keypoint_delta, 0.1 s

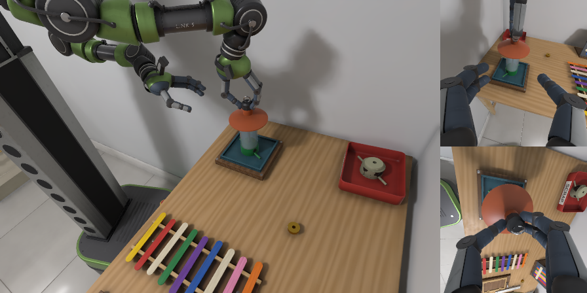R 23 399 592, 23 97 -7, 93 -24 -28, 21, tips 0 -19 143, 12 18 146, -12 20 146. L -132 399 647, 86 41 -31, -33 -1 -94, 82, tips 0 50 145, 12 -49 147, -12 -49 146. Base. Camera 606, -9 68 73, 99 13 0

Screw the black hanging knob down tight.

R510499514502497482457504465t500525488i500481492m500477491 L500500500498500496501500504t500500500i500500500m500500500 B500500500
